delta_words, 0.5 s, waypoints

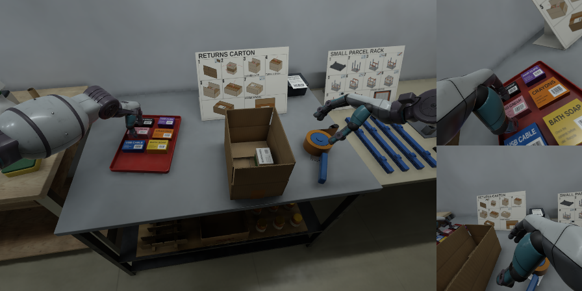R 347 474 502, -64 77 -3, -7 -1 100, 91, tips 21 2 154, 30 114 155, 6 113 154. L -348 645 672, 0 100 0, -4 0 -100, 32, tips 21 -21 153, 22 -94 155, 9 -55 93. Base. Head -8 49. Camera 755, 0 75 66, 100 0 0

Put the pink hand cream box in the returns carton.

R up 1 tipaway 0 close 1t500500500m500500500 L down 8 tipaway 0 open 1t500500500i500500500m500500500 B500500500
